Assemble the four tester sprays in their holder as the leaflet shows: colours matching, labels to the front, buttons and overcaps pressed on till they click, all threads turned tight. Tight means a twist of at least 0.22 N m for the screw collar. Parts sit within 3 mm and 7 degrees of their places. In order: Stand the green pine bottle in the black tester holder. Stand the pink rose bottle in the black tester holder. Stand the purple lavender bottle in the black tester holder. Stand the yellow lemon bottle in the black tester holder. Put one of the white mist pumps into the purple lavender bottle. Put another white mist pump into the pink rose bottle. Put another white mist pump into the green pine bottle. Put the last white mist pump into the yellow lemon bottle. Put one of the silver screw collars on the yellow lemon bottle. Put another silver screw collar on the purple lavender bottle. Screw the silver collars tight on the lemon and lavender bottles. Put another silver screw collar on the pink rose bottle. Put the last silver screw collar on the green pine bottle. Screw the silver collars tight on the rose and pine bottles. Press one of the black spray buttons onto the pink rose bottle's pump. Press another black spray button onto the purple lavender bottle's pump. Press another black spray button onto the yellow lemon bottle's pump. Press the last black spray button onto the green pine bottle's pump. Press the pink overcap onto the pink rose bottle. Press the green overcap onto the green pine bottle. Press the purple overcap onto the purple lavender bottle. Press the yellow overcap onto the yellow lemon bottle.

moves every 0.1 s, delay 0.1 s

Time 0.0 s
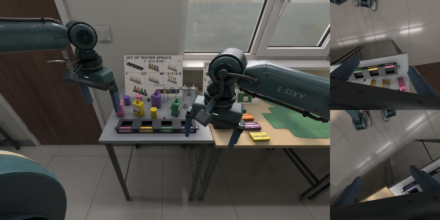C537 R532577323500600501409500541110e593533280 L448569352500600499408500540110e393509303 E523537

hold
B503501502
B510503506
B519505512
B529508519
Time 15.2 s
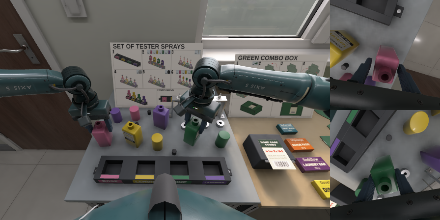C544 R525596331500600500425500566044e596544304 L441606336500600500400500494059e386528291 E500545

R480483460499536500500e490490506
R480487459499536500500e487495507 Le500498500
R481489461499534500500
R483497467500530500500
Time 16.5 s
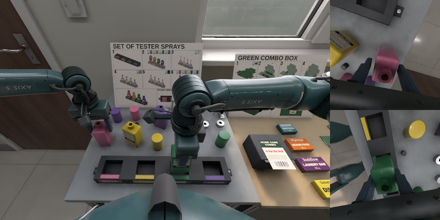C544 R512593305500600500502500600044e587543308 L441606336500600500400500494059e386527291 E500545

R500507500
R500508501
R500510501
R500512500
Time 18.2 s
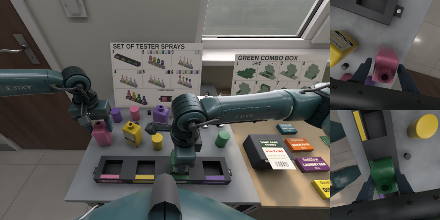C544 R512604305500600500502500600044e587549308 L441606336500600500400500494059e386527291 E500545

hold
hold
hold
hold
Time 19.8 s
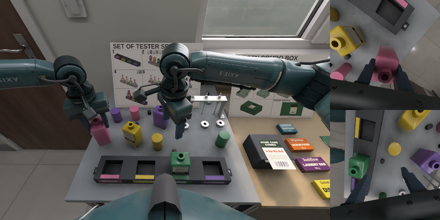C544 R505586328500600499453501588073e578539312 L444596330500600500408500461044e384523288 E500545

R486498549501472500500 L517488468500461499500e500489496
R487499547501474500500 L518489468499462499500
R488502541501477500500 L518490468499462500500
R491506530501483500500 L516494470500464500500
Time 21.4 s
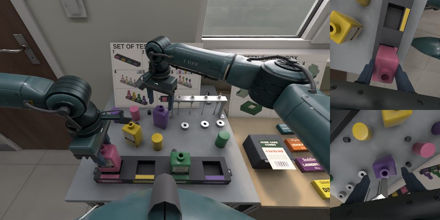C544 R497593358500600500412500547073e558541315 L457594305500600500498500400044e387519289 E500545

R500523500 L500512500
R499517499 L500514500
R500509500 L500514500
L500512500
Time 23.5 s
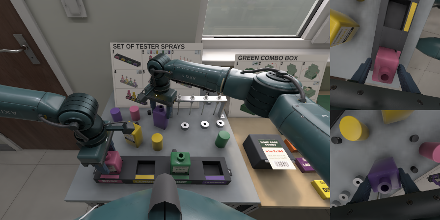C544 R497605358500600500413500549058e558546314 L457604305500600500498500400059e388523292 E500545

R509482489500519500500
R518486479500532500500 L500499500
R523490473500539500500 L500490500
R524492470499541500500 L500477500
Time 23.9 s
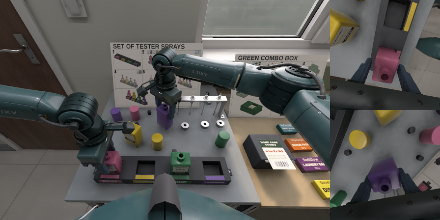C544 R502598351500600501436499577058e566543314 L457604305500600500498500400059e388523292 E500545

R524493469499542500500 L501469503500503500500
R525494470499543500500 L504466508500507500500
R526495469499543499500 L509472521500511500500
R525495469499542499500 L515482535500515500500e521489516
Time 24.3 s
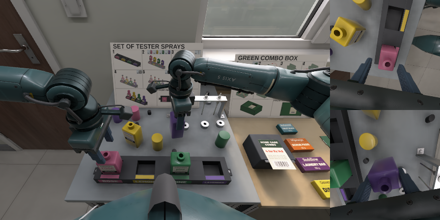C544 R512596339499600501488499599058e582543310 L458592307500600501493501400059e387518289 E500545

R525494470499543500500 L519489544499518500500
R525494470499544500500 L521493546500519500500
R525494469499544499500 L519498542500517500500
R525494469500542499500 L515502535501514500500
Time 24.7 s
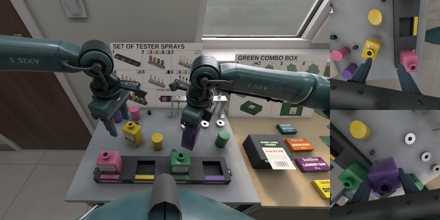C544 R523593326499600500551500586058e595544304 L466586324500600500467500405059e397515298 E500545

R525494469500542500500 L509508522501510500500
R525495470499543500500 L504512510501505500500
R522497473499539500500 L501510503501502500500
R519500476499534499500
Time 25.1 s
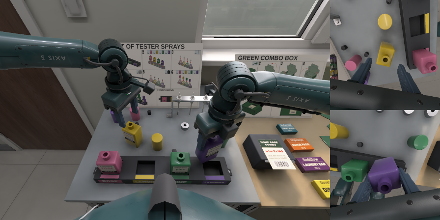C544 R535590311499600500595501530058e607543296 L471589335500600500453500412059e404518303 E500545

R513506483499525499500 L500501499500500500500
R506510492500514500500
R502508498500506500500
R501503499 L499500500
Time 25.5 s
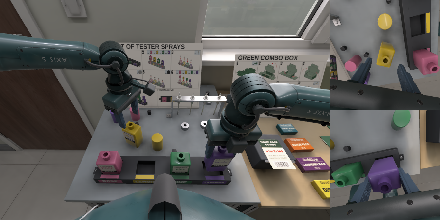C544 R540593305500600500600500499058e613545290 L471590335500600500453500412059e404518303 E500545

hold
hold
R499503500 L500512500
R499507500500501500500 L500524500
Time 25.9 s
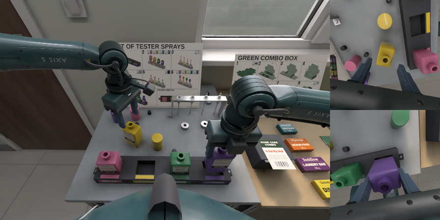C544 R540593304500600500600500498058e613545290 L470590335500600500453500412059e404518303 E500545

R499509500 L499530500e502512504
R499510500 L499530500e503511504
R500512500 L500525500e504510504
R500514499 L500518500
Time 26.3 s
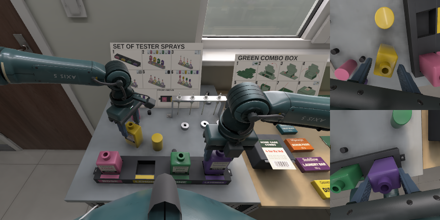C544 R539598305500600500600500497057e613547290 L470603335500600500453500412059e405523305 E500545

R500514500 L500510500
R500512500e500502499
R500509500
R500505500
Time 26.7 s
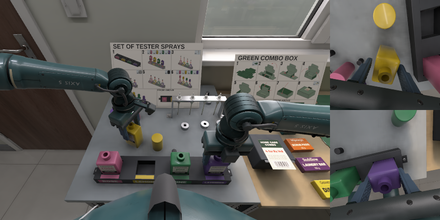C544 R539604304500600500600500497057e613549289 L470607335500600500453500412059e406526306 E500545

R500503500
hold
hold
R500500500500500500500
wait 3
R500500500500500500512 L500500500500500500480
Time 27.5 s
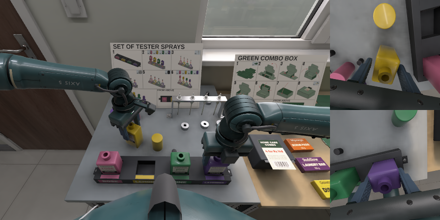C544 R539605304500600500600500497058e613550289 L470607335500600500453500412059e406526306 E500545

hold
hold
hold
hold
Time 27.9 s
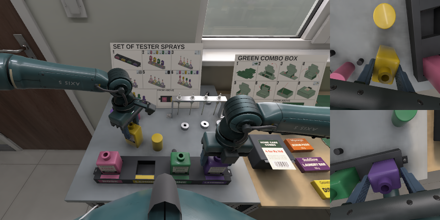C544 R539605304500600500600500497070e613550289 L470607335500600500453500412044e406526306 E500545

hold
R500496500 L501495500500499500492
R500486500 L501485499500498500500
R500477501 L503476493500495500500
R500474502 L509473481499490500500
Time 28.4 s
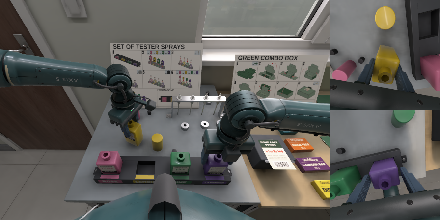C544 R539600304500600500600500497070e613548289 L471603334500600500455500411044e405524305 E500545

R502476508 L514475471499486500500
R506481521 L518480464500485500500
R510486534 L519484460500485500500e508484500
R512488542 L520487460499485500500e512484502
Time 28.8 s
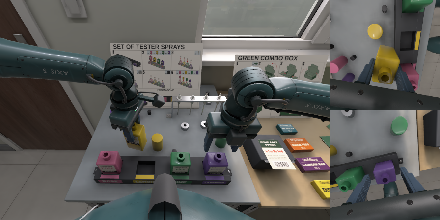C544 R541591309499600501600501497070e613544290 L476593323500600500471500404044e406518304 E500545

R512489545 L518492464499486500500
R512491546 L514501472499488500500
R513491547 L510508480499491499500
R513491548500499499500 L505513490500494499500
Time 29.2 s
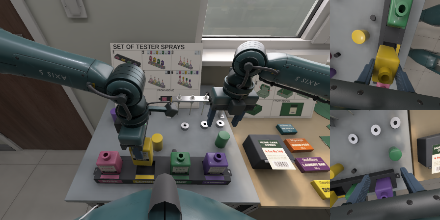C544 R546586328499600500600501497070e612541292 L483590307500600500492500400044e411513306 E500545

R512490547 L501512497500497500500
R512490547 L500506500
R512491546 L500501500
R513491547
